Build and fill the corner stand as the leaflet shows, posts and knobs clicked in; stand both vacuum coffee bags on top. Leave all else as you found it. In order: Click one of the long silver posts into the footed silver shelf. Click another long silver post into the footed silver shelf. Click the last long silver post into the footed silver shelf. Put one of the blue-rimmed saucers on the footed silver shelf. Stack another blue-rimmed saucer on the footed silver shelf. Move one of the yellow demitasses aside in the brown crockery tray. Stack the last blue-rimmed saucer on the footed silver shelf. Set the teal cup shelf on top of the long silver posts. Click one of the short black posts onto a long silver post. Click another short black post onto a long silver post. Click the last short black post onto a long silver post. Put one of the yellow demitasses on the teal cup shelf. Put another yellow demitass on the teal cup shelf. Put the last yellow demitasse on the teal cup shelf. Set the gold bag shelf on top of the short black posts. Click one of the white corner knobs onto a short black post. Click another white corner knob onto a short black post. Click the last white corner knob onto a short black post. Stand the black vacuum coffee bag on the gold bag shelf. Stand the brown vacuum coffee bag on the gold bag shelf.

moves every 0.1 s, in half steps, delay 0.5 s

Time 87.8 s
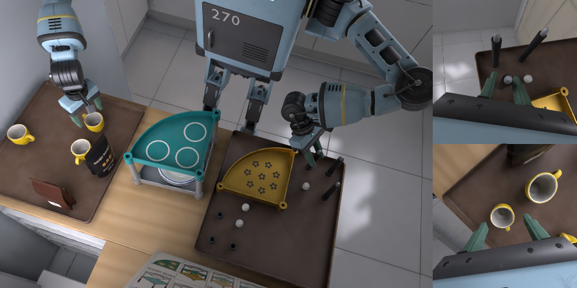C561 R408742403500600500439500421076e401659474 L594746368548577457433500426027e636670383

L489454498500504500500e499472498
L462444490500512500500e484470491
L434444482500522500500e462470482
L415446476499528498500e445468477
L405444473499532498500e441466477
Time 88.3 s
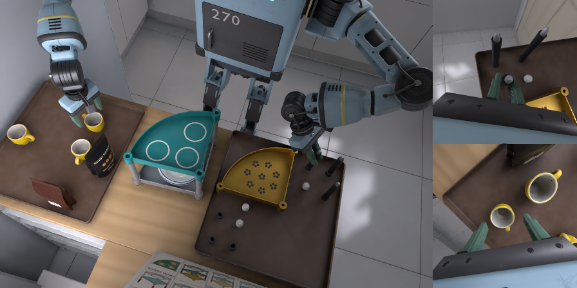C561 R408742403500600500439500421076e401659474 L594746368548577457433500426017e636670383

L400442470500534500500e440462481
L403444473500532500500e445464484
L402440472500532500500e447462489
L403442473500534500500e449464493
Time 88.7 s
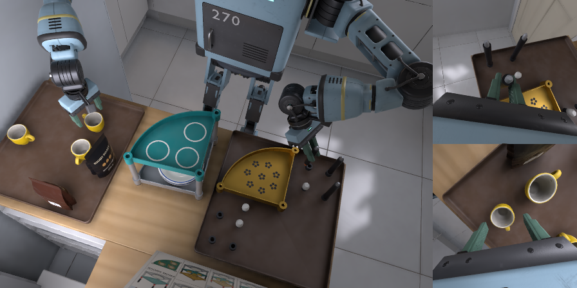C561 R408742403500600500439500421076e400659474 L586736366544577453427500432017e632664381

L401442474500534500500e452464496
L401442472500534500500e450466497
L401442474500532500500e453468500
L404446475501532502500e456474501
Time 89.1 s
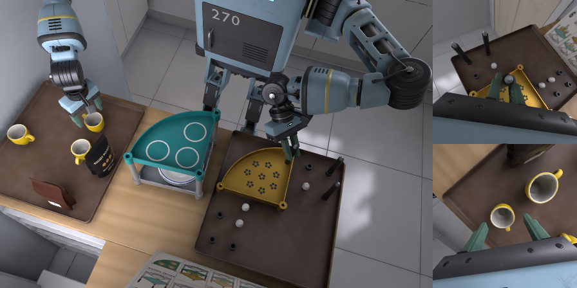C561 R408742403500600500439500421076e401659474 L565724360532576444413500451017e619656377

L399444475499534503500e455474504
L396452478500536500500e450480503
L395458485500538500500e448486502
L392468490500538500500e446492503
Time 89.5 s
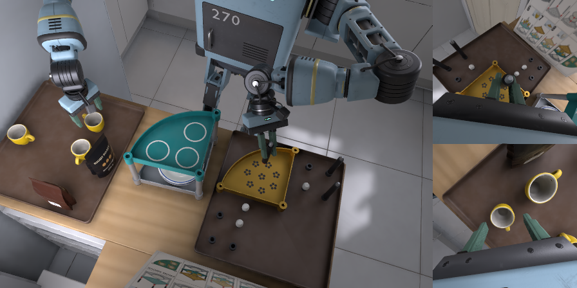C561 R408742403500600500439500421076e401659474 L544711355517576438403501474017e608648376

L392482497500538500500e446500503
L393486503498540501500e446502505
L394496507498540501500e446508505
L396502508500540500500e446514505
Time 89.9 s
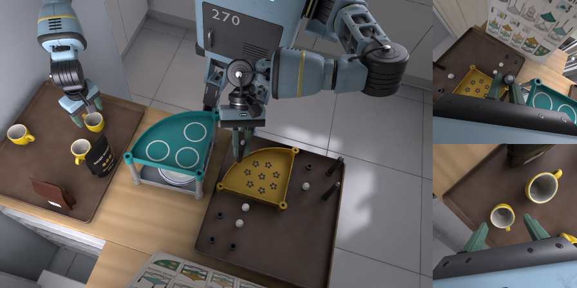C561 R408742403500600500439500421076e401659474 L523700350501576436400501499017e597643376

L397500510500540500500e445516507
L397500510500538500500e444518510
L397502510501538502500e441520513
L398502512500540500500e440522516
